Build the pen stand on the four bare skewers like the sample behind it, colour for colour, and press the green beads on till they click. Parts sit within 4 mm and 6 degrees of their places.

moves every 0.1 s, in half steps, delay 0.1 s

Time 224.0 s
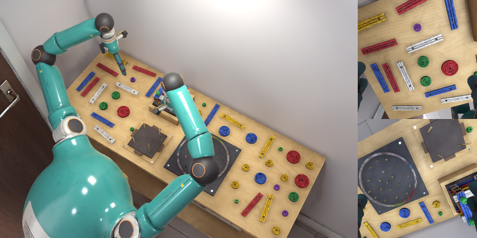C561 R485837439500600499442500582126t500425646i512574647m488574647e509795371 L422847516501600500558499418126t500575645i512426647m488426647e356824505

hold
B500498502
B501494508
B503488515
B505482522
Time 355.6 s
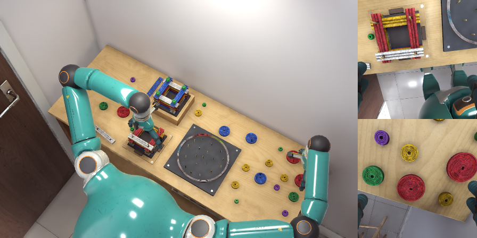C561 R613880399500600500517500598126t500426645i512572646m488573646e590826328 L461850428500600500573500431126t500574645i512427647m488427647e397806464

B500479499
B500483500
B500487500
B500492500
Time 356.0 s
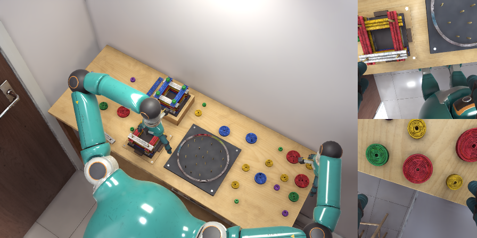C561 R619880395500600500517500598126t500426645i512572646m488573646e597826323 L467850424500600500573500431126t500574645i512427647m488427647e404806460

hold
hold
hold
hold
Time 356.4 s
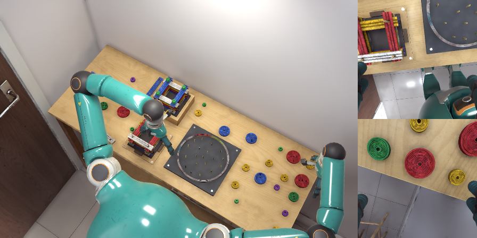C561 R620880394500600500517500598126t500426645i512572646m488573646e597826323 L468850423500600500573500431126t500574645i512427647m488427647e404806460

hold
hold
hold
L493494504
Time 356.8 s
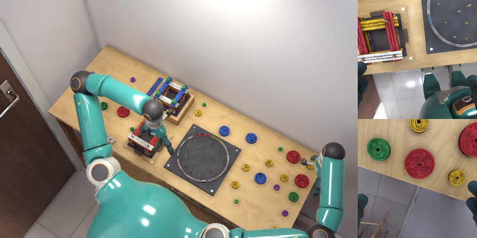C561 R620880394500600500517500598126t500426645i512572646m488573646e597826323 L468850423500600500573500431126t500574645i512427647m488427647e404806460

L484492509
L465500519
L445514530
L431528540
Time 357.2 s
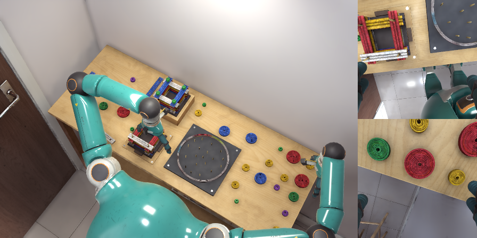C561 R620880394500600500517500598126t500426645i512572646m488573646e597826323 L461851427501600500573500431126t500574645i512427647m488427647e394809458

L424538544
L421544543
L423546542
L424546541
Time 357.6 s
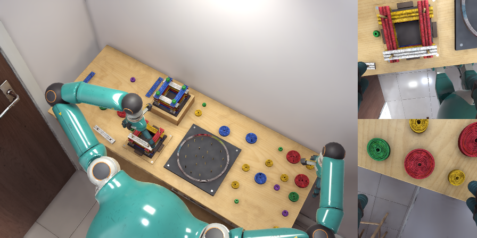C561 R620880394500600500517500598126t500426645i512572646m488573646e597826323 L444860437501600500573500431126t500574645i512427647m488427647e371818448

L424546541
L424548541500498500500e422526419
L424548541e437524421
L425548543e447520424
